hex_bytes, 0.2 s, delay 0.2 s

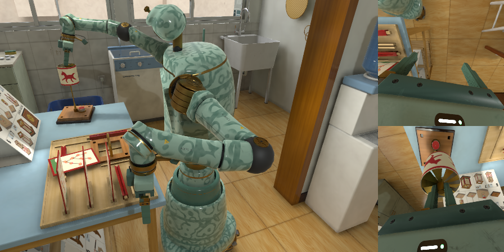R -663 386 1396, -24 96 -12, 44 0 -90, 17. L -112 541 535, -1 100 1, 15 1 -99, 110. Base. Camera 717, 1 48 88, 100 -2 0

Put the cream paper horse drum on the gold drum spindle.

8488048FD800800800FFF800800800800800800000800800800
